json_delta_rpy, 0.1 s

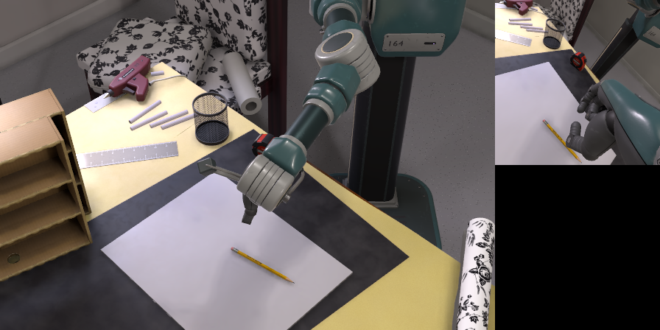R 573 -334 161, -2 -21 -98, -97 22 -3, 7, tips 18 31 106, 18 63 107, 6 43 74, -10 40 66, -21 39 60. Camera 1496 -275 1209, -70 -5 -71, -4 100 -3

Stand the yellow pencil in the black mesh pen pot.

{"arm": {"position": {"x": -1.2, "y": -2.6, "z": -11.6}, "rotation": {"roll": 3.1, "pitch": -0.5, "yaw": -2.7}, "grip": 0.09}}
